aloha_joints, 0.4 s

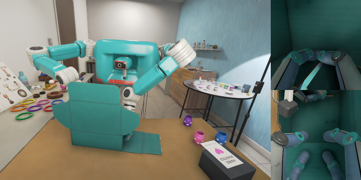R joints 71 45 -77 98 -85 52 -76, 448 -56 111, -2 52 -85, 73 -58 -37, 37, tips 0 -25 123, 25 0 123, 0 25 123, -24 0 123. L joints 94 26 -120 105 -136 52 -8, 454 83 16, 47 -6 -88, -62 -73 -29, 6, tips 0 6 122, 3 0 121, 0 -14 119, -11 0 117. Torso joints 433. Base. Camera 919 182 425, -94 -11 -32, -14 99 6
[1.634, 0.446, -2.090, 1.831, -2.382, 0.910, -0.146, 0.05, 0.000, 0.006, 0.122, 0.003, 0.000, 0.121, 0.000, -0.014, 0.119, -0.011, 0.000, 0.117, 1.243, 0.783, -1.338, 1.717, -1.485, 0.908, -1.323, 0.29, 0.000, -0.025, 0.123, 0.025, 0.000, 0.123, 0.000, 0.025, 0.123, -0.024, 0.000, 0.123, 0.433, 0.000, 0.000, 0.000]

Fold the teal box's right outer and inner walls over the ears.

[1.613, 0.408, -2.099, 1.805, -2.400, 0.948, -0.123, 0.00, 0.000, -0.017, 0.104, -0.025, 0.000, 0.094, 0.000, 0.010, 0.102, 0.008, 0.000, 0.103, 1.247, 0.788, -1.332, 1.717, -1.474, 0.915, -1.328, 0.29, 0.000, -0.025, 0.123, 0.025, 0.000, 0.123, 0.000, 0.025, 0.123, -0.025, 0.000, 0.123, 0.433, 0.000, 0.000, -0.001]
